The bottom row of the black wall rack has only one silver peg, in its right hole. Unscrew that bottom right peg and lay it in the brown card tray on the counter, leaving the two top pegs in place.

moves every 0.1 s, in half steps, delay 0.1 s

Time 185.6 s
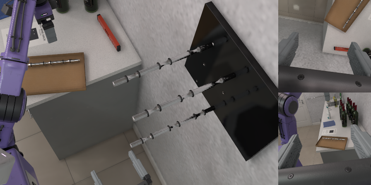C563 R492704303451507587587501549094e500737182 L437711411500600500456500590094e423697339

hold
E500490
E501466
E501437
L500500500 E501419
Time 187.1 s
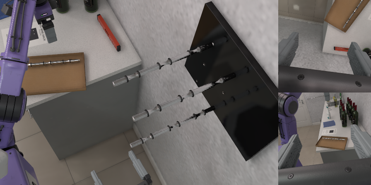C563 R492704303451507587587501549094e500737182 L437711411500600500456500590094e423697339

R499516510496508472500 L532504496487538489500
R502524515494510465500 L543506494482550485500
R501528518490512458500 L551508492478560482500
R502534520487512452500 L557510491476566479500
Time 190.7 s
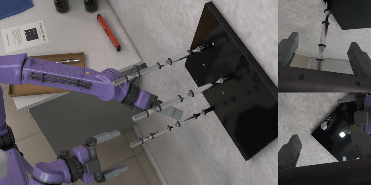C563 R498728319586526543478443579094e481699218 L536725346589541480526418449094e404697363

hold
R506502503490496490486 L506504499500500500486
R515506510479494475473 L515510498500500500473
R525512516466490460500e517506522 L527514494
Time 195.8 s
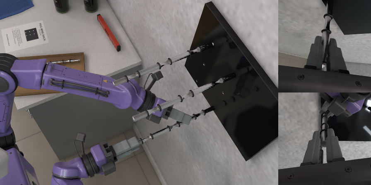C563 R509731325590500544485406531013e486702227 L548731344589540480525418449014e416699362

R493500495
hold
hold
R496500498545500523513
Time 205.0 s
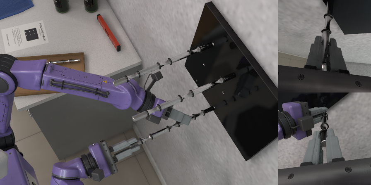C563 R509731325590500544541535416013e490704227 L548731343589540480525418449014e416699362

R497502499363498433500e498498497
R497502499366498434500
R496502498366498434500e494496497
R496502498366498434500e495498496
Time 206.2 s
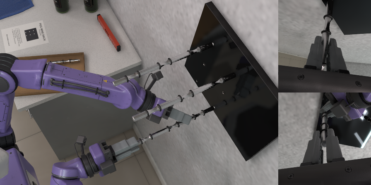C563 R509731325590500544482409537013e487702227 L548731344589540480525418449014e416699362

hold
R496500498545498523513
R499500498590500545500e506504499
R502498499624500563500
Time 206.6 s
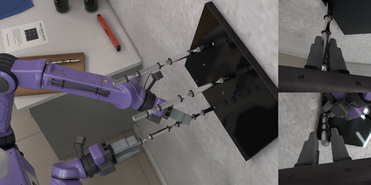C563 R508731324590500545491402517026e487702226 L548731344589540480525418449014e416699362

R504500502633500567500e512508500
R503500501634500566500e510506501
R500500500634500566500
R500500500634500566500e508506502
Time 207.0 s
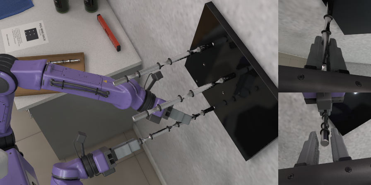C563 R509731325589500545529423443026e489703227 L548731344589540480525418449014e416699362

R500500500635500568500
R500500500635500568500e510506501
R500498500635500568500
R498500501633502567500e509506504
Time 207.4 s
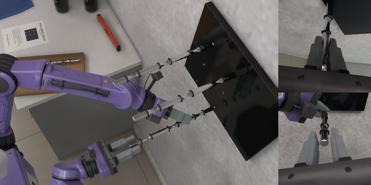C563 R509731325589500545545503411026e490704226 L548731344589540480526418449014e416699362

R500500500633502567500
R500502500633500567500e509508504
R500500500634500566500
R500500500635500568500e510506501
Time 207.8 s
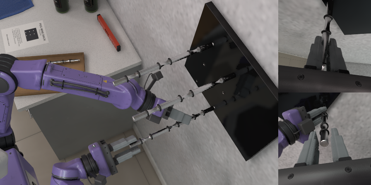C563 R509731325589500545527580446026e491705227 L548731344589540480526418449014e416699362

R500500500635502568500
R500500500634502569500e510508501
R500500500633500567500
R500500500634500566500e510508501
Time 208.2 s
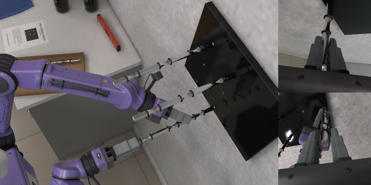C563 R509731325590501545488597522026e492706227 L548731344589540480525418449014e416699362

R500500500634500566500
R498500501635500568500e511506503
R498500501626500564500
R500500500590500545500
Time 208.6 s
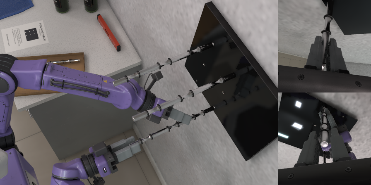C563 R509731325589500545461551577026e493706227 L548731344589540480526418449014e416699362

R500500500540500521474e504504500
R500500500470500485500
R500500500416500458500e499500498
R500500500380500439500
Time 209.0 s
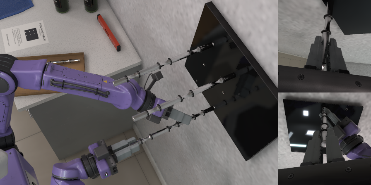C563 R509731325589500545458534584013e494706227 L548731344589540480525418449014e416699362

R500500500368500435500e496498498
R498500501366500434500
R498500501366498434500e497498499
R498500501365498432500
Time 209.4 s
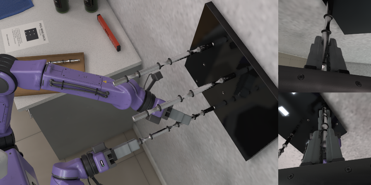C563 R509731325590500544484594531013e492706227 L548731343589540480525418449014e416699362

R498502501365498432500e497498499
R498502501365498432500
R498502501366498434500e498498497
R498502501366498434500e496498498
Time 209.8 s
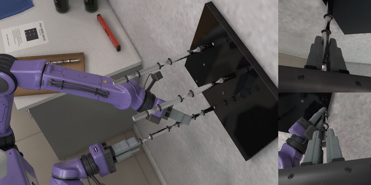C563 R509731325590500544523586454013e491705227 L548731343589540480525418449014e416699362

R498502501366498434500e497498499
R498502501365498432500e496498498
R498502501365498432500e495496499
R497502499365498432500e495498499
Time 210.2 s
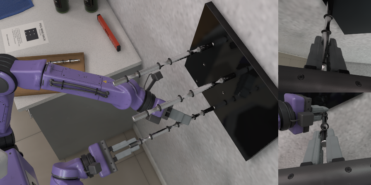C563 R509731325590500544544513411013e490704227 L548731343589540480525418449014e416699362

R497502499365498432500
R496502498365498432500e494496497
R494502497366498434500e495496496
R494502497366498434500
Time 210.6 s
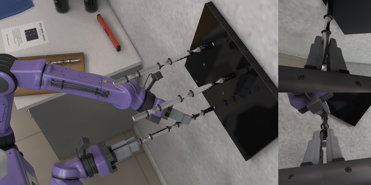C563 R509731325590500544532431436013e489703227 L548731344589540480525418449014e416699362

R493502495366498434500e495498496
R493502495365498432500e495498496
R490502494372498437500e498500497
R490502494408498456500
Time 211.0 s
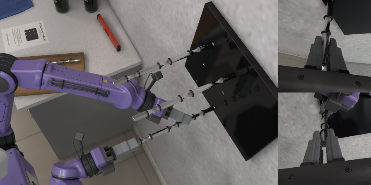C563 R509731325590500544491402518013e488702227 L548731344589540480525418449014e416699362

hold
hold
hold
hold
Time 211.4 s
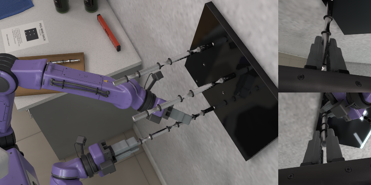C563 R509731325590500544482409537013e487702227 L548731344589540480525418449014e416699362

R495500496543498524514
R499500498589498546500e508504498
R502498499625500562500e511506499
R504500502633500567500
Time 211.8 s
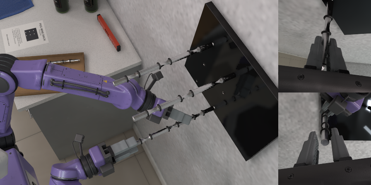C563 R508731324589500545496400508027e487702226 L548731344589540480525418449014e416699362

R501500502634500566500e508506502
R500500500634500566500
R500500500635500568500e508506502
R500500500634500569500e508506502
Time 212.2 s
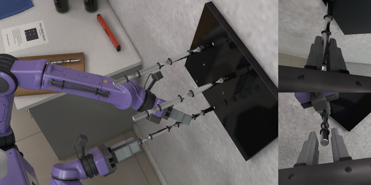C563 R509731324589500545533431435027e489703226 L548731344589540480525418449014e416699362

R498500501633500567500
R498500501633502567500e506504503
R500500500634502566500
R500500500635502568500e508508502
